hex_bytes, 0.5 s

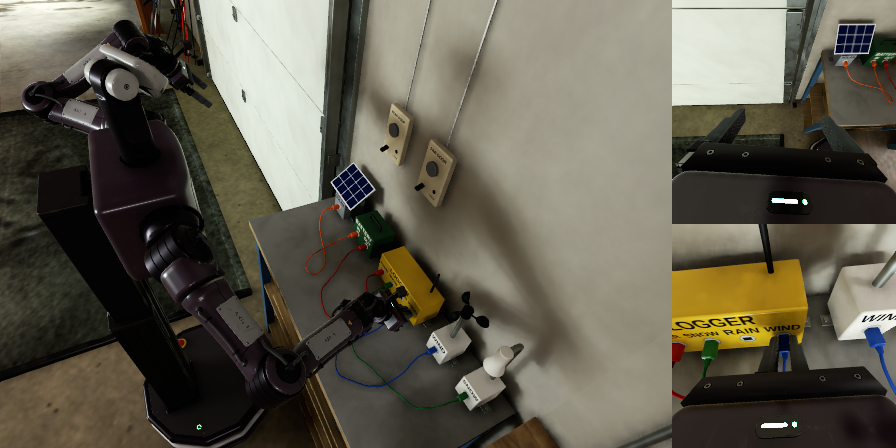R 288 1017 605, 70 63 33, 44 -1 -90, 15. L -398 675 1215, 59 77 25, 34 4 -94, 110. Base. Camera 1909, 5 73 69, 100 -7 0

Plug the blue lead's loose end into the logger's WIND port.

7938077838047F77ECB538197FF81E8007F980000080F800808
